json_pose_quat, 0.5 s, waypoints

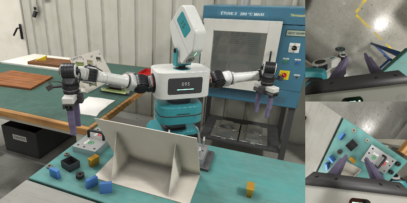R 405 -596 1083, -1 1 -100, -98 21 1, 71. L 310 400 1027, 0 0 -100, 97 24 0, 64. Base. Camera 1488 -514 1622, -90 22 -37, 23 97 1
{"right": {"position": [0.405, -0.596, 1.083], "rotation": [0.001, -0.628, 0.778, 0.008], "gripper": 0.071}, "left": {"position": [0.310, 0.400, 1.027], "rotation": [0.001, -0.618, -0.786, 0.001], "gripper": 0.064}, "base": [0.000, 0.000, 0.000]}

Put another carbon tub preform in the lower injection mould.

{"right": {"position": [0.427, -0.632, 0.988], "rotation": [0.000, -0.371, 0.929, 0.001], "gripper": 0.070}, "left": {"position": [0.310, 0.399, 1.027], "rotation": [0.003, -0.617, -0.787, -0.001]}}
